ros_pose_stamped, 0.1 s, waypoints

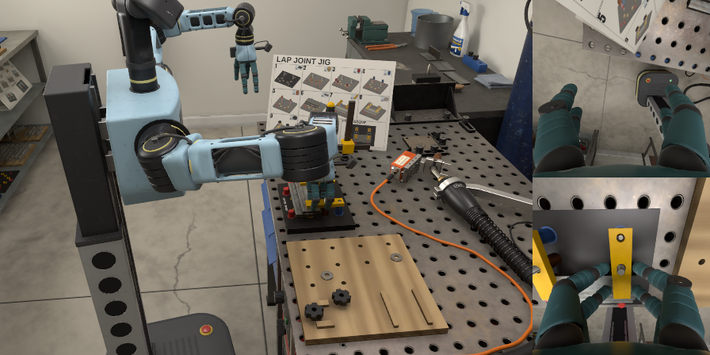R 452 -113 61, 0 0 -100, -18 -98 0, 29, tips 19 -22 130, 19 23 130, -19 23 130, -19 -22 129. L 387 418 207, 0 0 -100, 0 -100 0, 112, tips 19 66 131, 19 -66 131, -19 -66 131, -19 66 131. Base. Camera 47 -1071 777, 22 82 -53, 96 -27 -1
right_pose: {position: {x: 0.4517, y: -0.1129, z: 0.0613}, orientation: {x: 0.996, y: -0.092, z: 0.000, w: 0.000}}
right_gripper: {position: 0.0288}
right_thumb: {thumb_x: 0.0185, thumb_y: -0.0225, thumb_z: 0.1296}
right_index: {index_x: 0.0186, index_y: 0.0225, index_z: 0.1296}
right_middle: {middle_x: -0.0186, middle_y: 0.0230, middle_z: 0.1296}
right_ring: {ring_x: -0.0186, ring_y: -0.0219, ring_z: 0.1294}
left_pose: {position: {x: 0.3871, y: 0.4179, z: 0.2071}, orientation: {x: 1.000, y: 0.000, z: -0.001, w: 0.001}}
left_gripper: {position: 0.1117}
left_thumb: {thumb_x: 0.0186, thumb_y: 0.0661, thumb_z: 0.1311}
left_index: {index_x: 0.0186, index_y: -0.0661, index_z: 0.1310}
left_middle: {middle_x: -0.0186, middle_y: -0.0661, middle_z: 0.1310}
left_ring: {ring_x: -0.0186, ring_y: 0.0661, ring_z: 0.1310}
base: {forward: 0.0000, left: 0.0000, turn_left: 0.000}

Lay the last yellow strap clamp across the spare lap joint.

right_pose: {position: {x: 0.4525, y: -0.1128, z: 0.0847}, orientation: {x: 0.995, y: -0.096, z: 0.002, w: -0.001}}
right_gripper: {position: 0.0315}
right_thumb: {thumb_x: 0.0185, thumb_y: -0.0245, thumb_z: 0.1306}
right_index: {index_x: 0.0186, index_y: 0.0245, index_z: 0.1306}
right_middle: {middle_x: -0.0186, middle_y: 0.0250, middle_z: 0.1306}
right_ring: {ring_x: -0.0186, ring_y: -0.0247, ring_z: 0.1305}
left_pose: {position: {x: 0.3874, y: 0.4179, z: 0.2070}, orientation: {x: 1.000, y: 0.000, z: 0.000, w: 0.000}}
base: {forward: 0.0000, left: -0.0001, turn_left: 0.001}
